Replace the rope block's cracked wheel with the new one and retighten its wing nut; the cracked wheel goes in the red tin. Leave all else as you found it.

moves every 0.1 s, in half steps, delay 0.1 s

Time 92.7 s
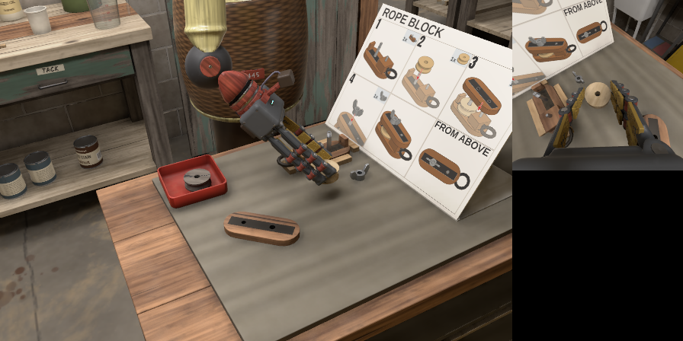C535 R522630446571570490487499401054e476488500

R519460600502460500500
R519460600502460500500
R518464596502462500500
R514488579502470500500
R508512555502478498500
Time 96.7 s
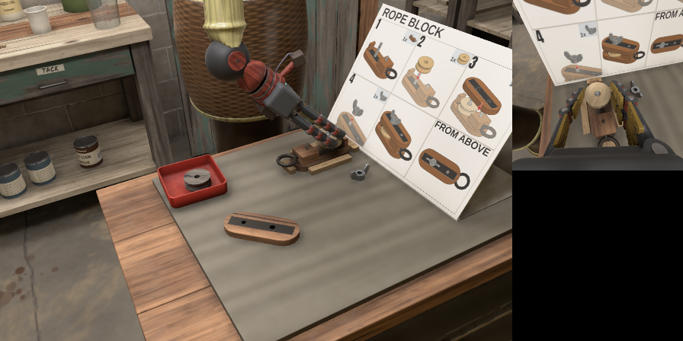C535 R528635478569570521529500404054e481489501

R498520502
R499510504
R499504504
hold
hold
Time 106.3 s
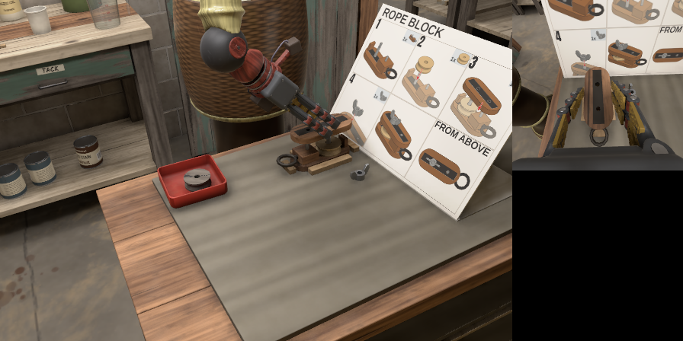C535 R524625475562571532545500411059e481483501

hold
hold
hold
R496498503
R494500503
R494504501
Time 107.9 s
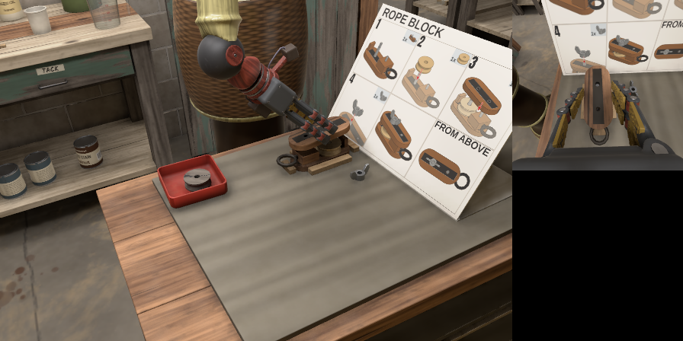C535 R522628475563571532545500411059e480486500

hold
R501496504
R501490504
R501486504
R500486502
R498490502
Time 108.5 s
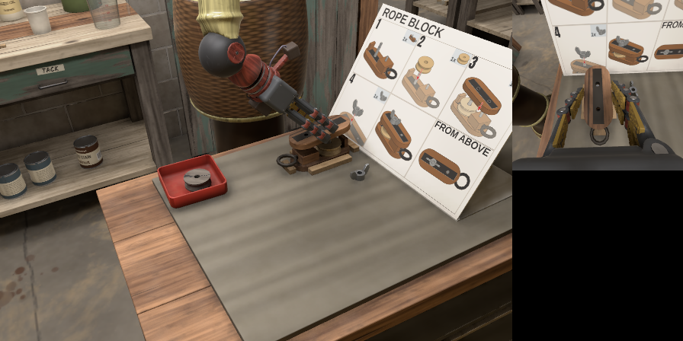C535 R523627475562572532545500411059e481484501

hold
R498494500
hold
hold
hold
R498494502499500504500
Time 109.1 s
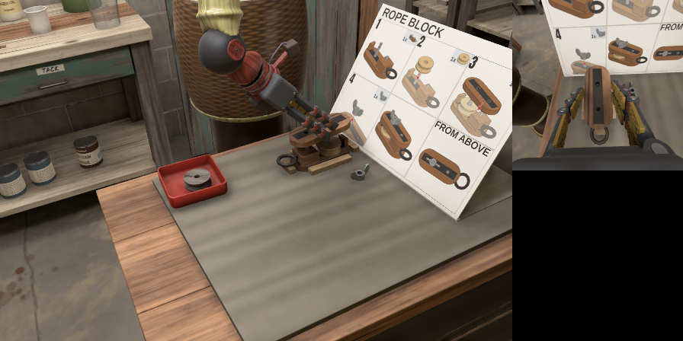C535 R523626475562572532545500411059e480484501

R500492502495500509500
R500490502494500511500
R501490504494500511500
R501492504
R500496502499500504500
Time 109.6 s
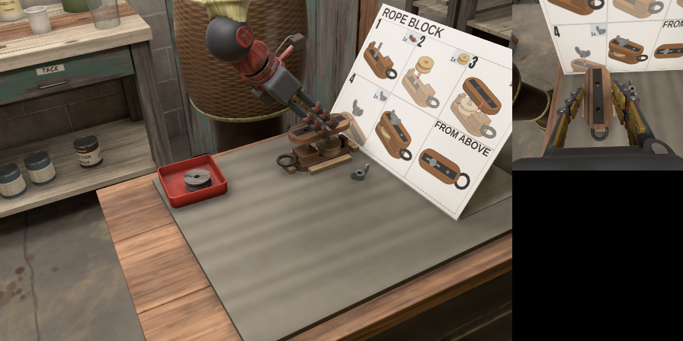C535 R523625475556577529545500411059e483479504

Re505508505
hold
hold
hold
R499498504498498500500
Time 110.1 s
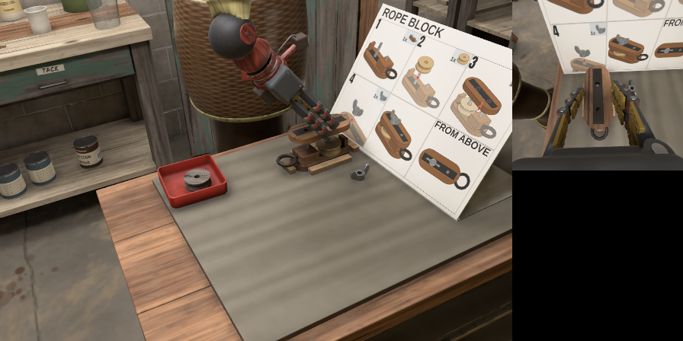C535 R523625475556578529545501411059e484479505

R501502504
R500504502500498500500
R500504502
R498504500
R498504502
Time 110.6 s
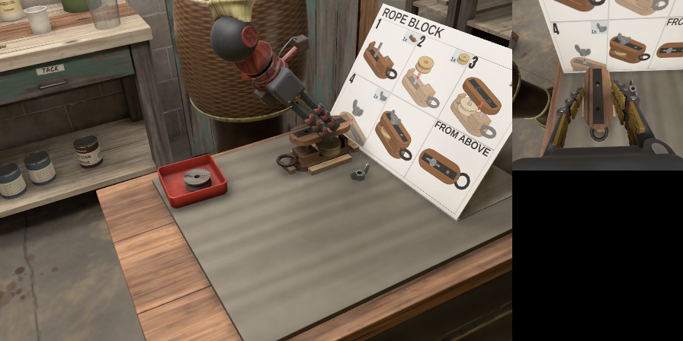C535 R523627475555578529546501411059e484480504

R498504502
R498502502
R498502502
R498502502
hold
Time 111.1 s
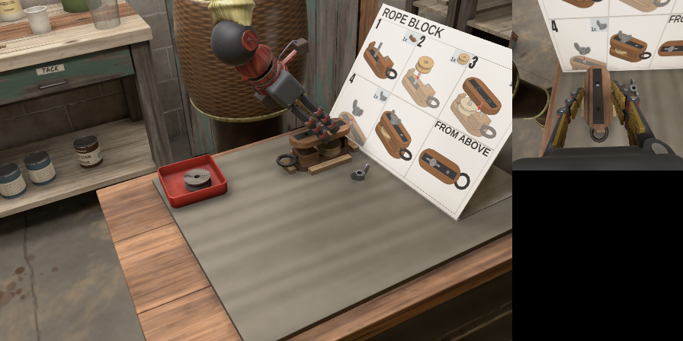C535 R523628475555578529546500411059e484481503

hold
hold
R496502501
R496506501
R498508500
R500502500
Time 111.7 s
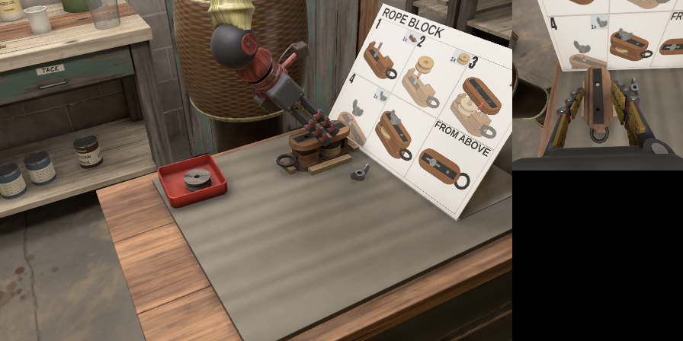C535 R523630475555578529546501411059e484482502

R500500502
R499498506
hold
R497500505
R496500501
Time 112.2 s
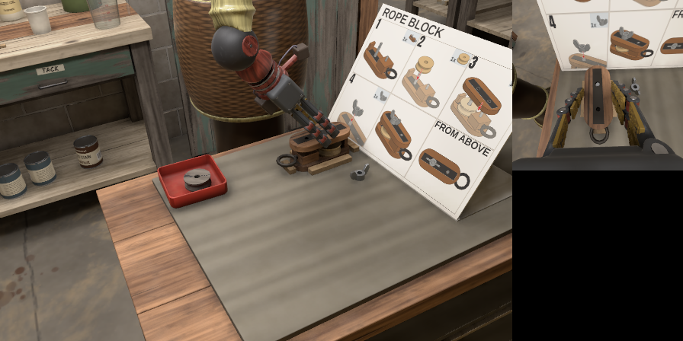C535 R523630475555578529546500411059e484483502

R496502501
R498504500
R498506502
R498508502
R498508502
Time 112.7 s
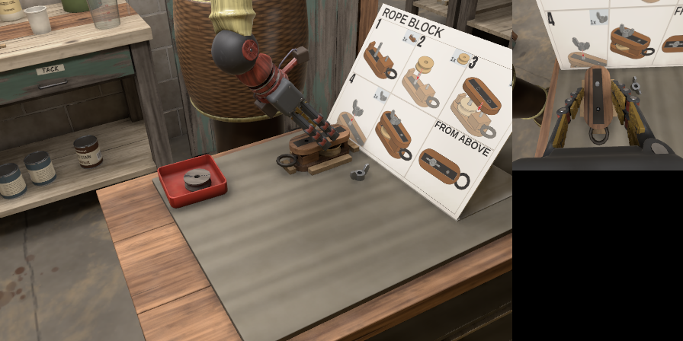C535 R523632475555578529546500411059e484484501

hold
hold
hold
R498498502500500500514
hold
hold
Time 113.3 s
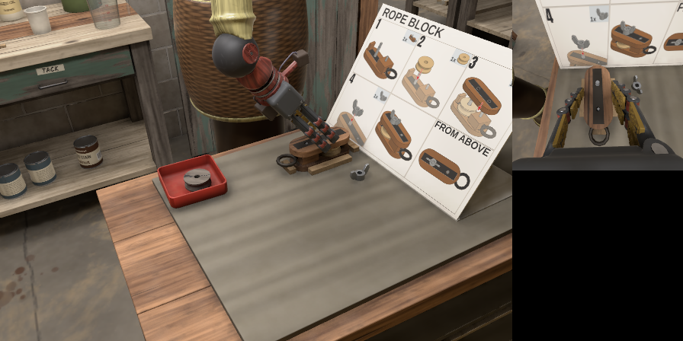C535 R523633475555578529546501411059e484486501

hold
hold
hold
R498494502
R498480502
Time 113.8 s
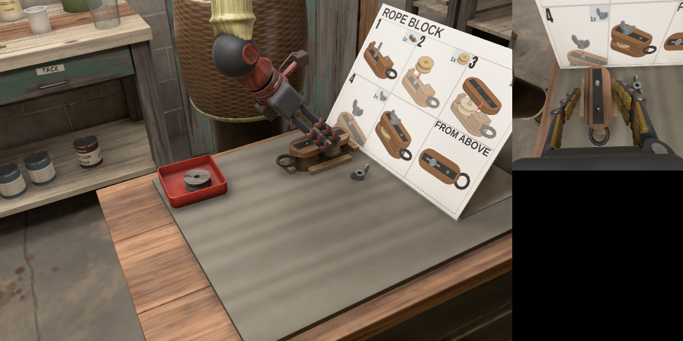C535 R523633475555578529546501411073e484486501

R502464500498500500500
R511456490491494507500
R522460483486488516500
R532476471482484525500
R536492468478482528500
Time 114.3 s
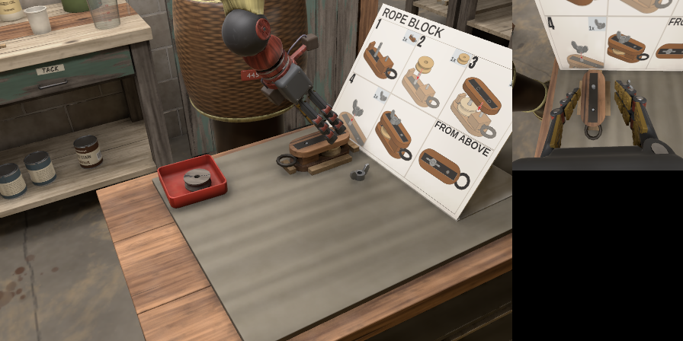C535 R526626472548584526551498414073e487478505

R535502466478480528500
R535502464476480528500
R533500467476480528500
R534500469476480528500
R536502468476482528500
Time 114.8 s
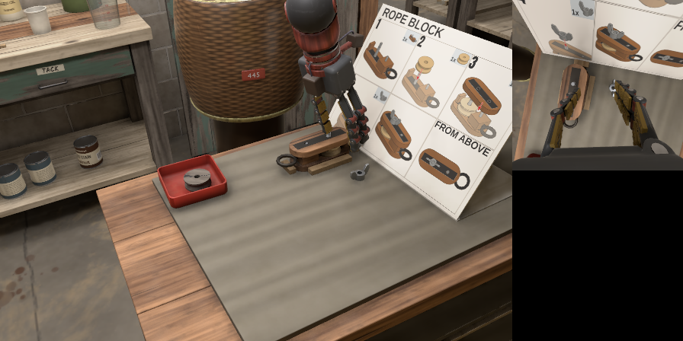C535 R536627463519597513567497426073e506473510

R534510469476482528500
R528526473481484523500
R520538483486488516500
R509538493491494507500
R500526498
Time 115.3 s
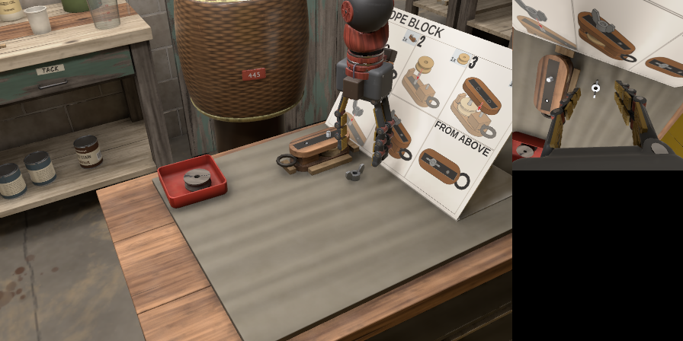C535 R542633456501600501575500434073e517476509

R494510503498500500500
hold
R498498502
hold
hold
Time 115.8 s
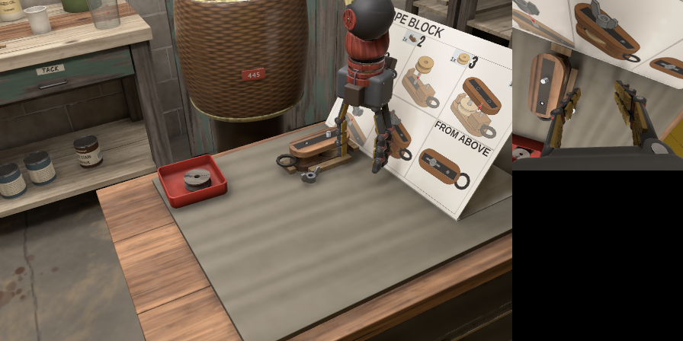C535 R542636456500600500575500434073e518479509

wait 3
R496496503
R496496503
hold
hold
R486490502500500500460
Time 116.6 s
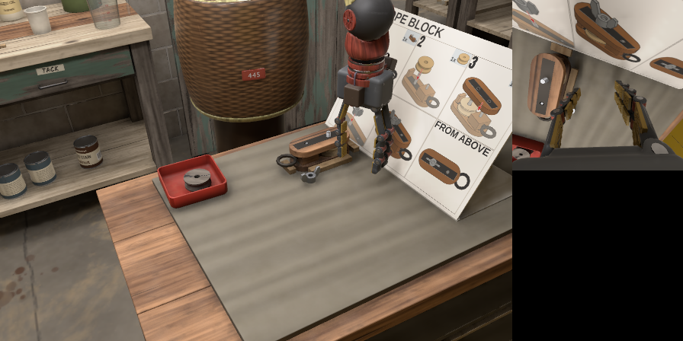C535 R542636456500600500575500434073e518479509

R470482502500500500460
R445476500500498500460
R427476501
R415484501500498500500
R413492503500498500460
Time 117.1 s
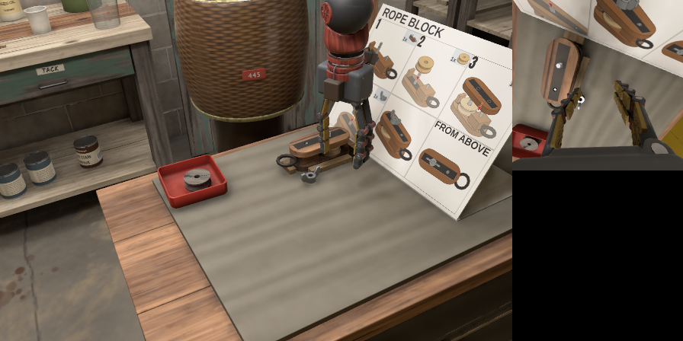C535 R531632456500600499576499435068e512475509

R430498502500498502465
R449496500500498502500
R470496500
R482496501
R490496501
